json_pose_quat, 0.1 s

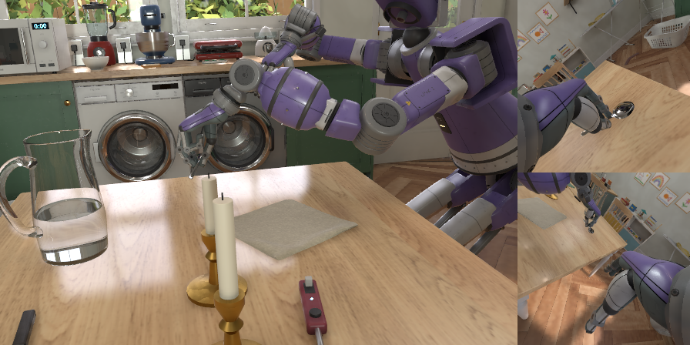R 480 -130 187, 0 0 -100, 91 42 0, 96, tips 15 -12 123, 21 106 124, 4 106 125, -13 107 122. L 743 171 88, 9 -2 -100, -98 20 -9, 2, tips 14 -37 125, 24 -52 125, 6 -55 125, -10 -41 59. Camera 794 1202 375, -17 -94 -30, -98 19 -4
{"right": {"position": [0.480, -0.130, 0.187], "rotation": [0.001, -0.539, -0.842, 0.000], "gripper": 0.096, "thumb": [0.015, -0.012, 0.123], "index": [0.021, 0.106, 0.124], "middle": [0.004, 0.106, 0.125], "ring": [-0.013, 0.107, 0.122]}, "left": {"position": [0.743, 0.171, 0.088], "rotation": [0.029, -0.633, 0.773, -0.035], "gripper": 0.002, "thumb": [0.014, -0.037, 0.125], "index": [0.024, -0.052, 0.125], "middle": [0.006, -0.055, 0.125], "ring": [-0.010, -0.041, 0.059]}}

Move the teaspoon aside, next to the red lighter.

{"left": {"position": [0.715, 0.217, 0.093], "rotation": [0.023, -0.639, 0.769, -0.031], "gripper": 0.000, "thumb": [0.015, -0.044, 0.123], "index": [0.023, -0.048, 0.124], "middle": [0.006, -0.053, 0.124]}}
